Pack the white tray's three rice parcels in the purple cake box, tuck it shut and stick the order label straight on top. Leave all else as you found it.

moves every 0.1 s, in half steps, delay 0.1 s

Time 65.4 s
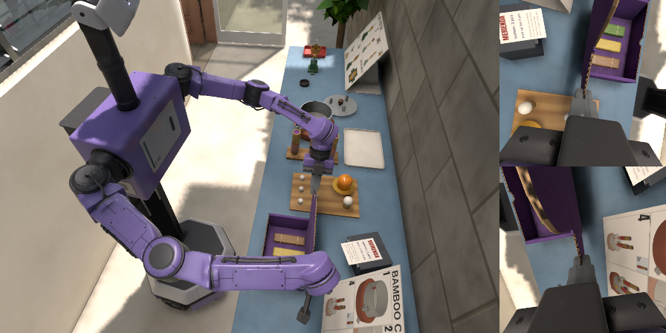C551 R530717319504598520598500482002e445665318 L545717397492590457402500519002e497677486

hold
hold
R495500503501514497500e484510483 L492500502499486498500
R487500505501530497500 L483500502499470498500
R481500508501542497500 L476500502498458496500
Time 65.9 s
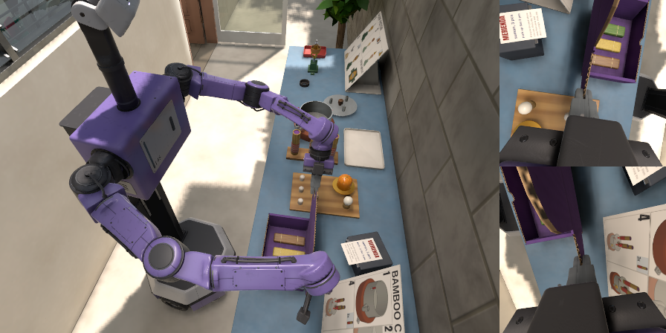C551 R530717319504598520598500480002e444665317 L545717397492590457402500518002e497677486

R478500510501548497500 L471500502499454498500
R478500510501548497500 L470500500497452499500e493506538
R479500511501550497500 L471500497497452499500e494506531
R479500511501550497500 L472502494497450499500e494506523
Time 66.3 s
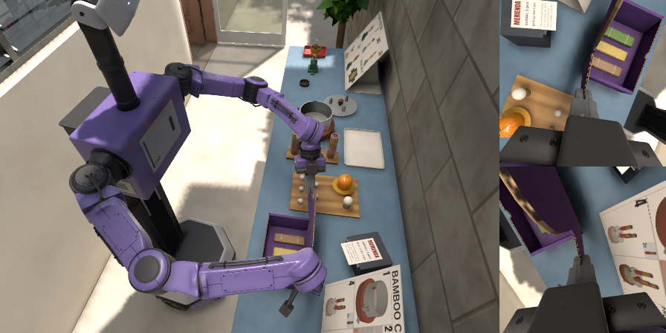C551 R527717320511598518590498457002e437666310 L541717398505590456400502493002e496678494

R478500514501550497500 L471502493497452499500e497502515
R481500515503550496500 L470502491497452499500e498500510
R482500517504550498500 L472502490497452499500e501496502
R483500518504550498500 L473502487497450499500e502498495
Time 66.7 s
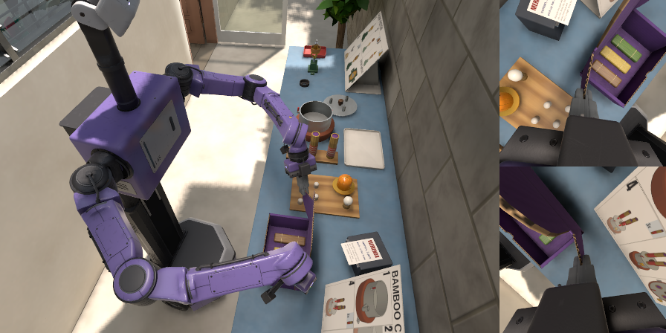C551 R523717322518597514574496433002e430666305 L536717397519589458406503465002e495678497

R484500517504550498500 L475502486497452499500e502500487
R485502519503548496500 L476502485496452497500
R485502519503548496500e481502490 L475502484496452497500
R486502521503548496500 L477502483496452497500
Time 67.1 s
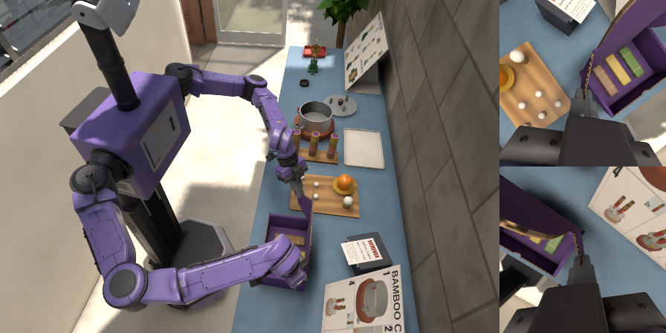C551 R521717325523597510552496415002e426666302 L532717395531588464420503440002e495678496

R486502521503550496500 L476502481496452497500
R489502522504548495500 L481504481496452497500e505502459
R492502523504548495500 L482504478495452496500e504504452
R493502522504548495500 L483504477494452497500e502506449
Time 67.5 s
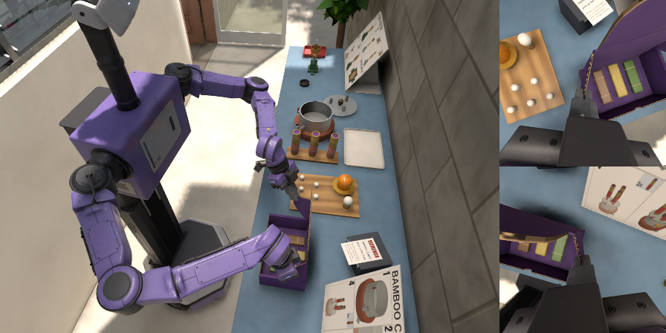C551 R519717328527596504526496404002e423665301 L528718392542587472440503420002e496677490

R494502523503548494500 L483504477494452497500e500504445
R492504523503548489500 L482506478492454493500e498508449
R488508524503544485500 L480510479491456487500
R486510521504540482500 L479512482492462484500
